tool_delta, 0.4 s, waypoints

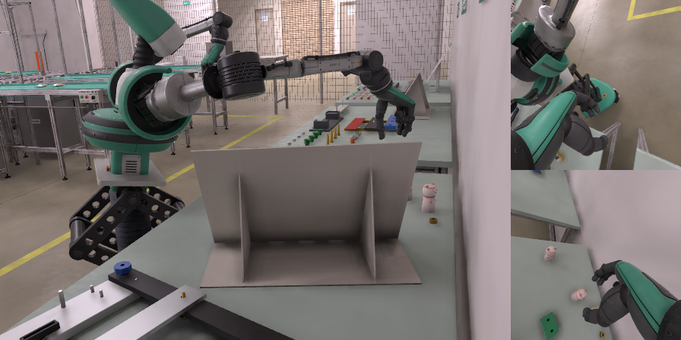R 352 271 1191, -1 100 -1, 89 1 45, 54, tips 15 12 124, 24 81 125, 6 82 126, -10 40 66, -22 39 60. L -150 157 1759, 32 94 14, 85 -35 39, 45, tips 15 -16 124, 24 -77 125, 6 -76 125, -10 -40 66, -21 -40 59. Base. Camera 463, -2 29 96, 100 6 0

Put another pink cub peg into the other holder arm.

R481540612499500539500 L500500500 B500500500
